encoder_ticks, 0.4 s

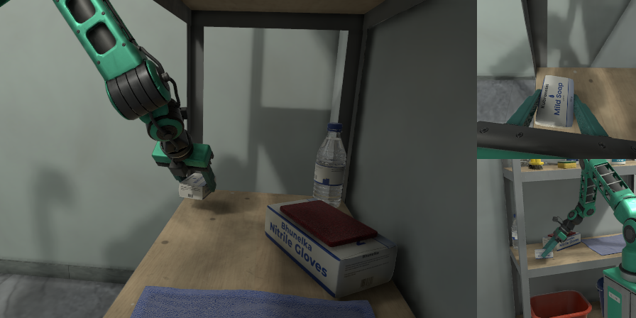R joints 89 49 -13 103 -54 9 -59, 429 -701 64, 66 -22 -72, -32 -95 -1, 68. Camera -381 -747 347, 97 -7 -25, -6 -100 4
3055,2611,1902,3224,1434,2149,1380,68

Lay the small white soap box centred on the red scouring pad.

3047,2569,1898,3290,1496,2037,1469,66
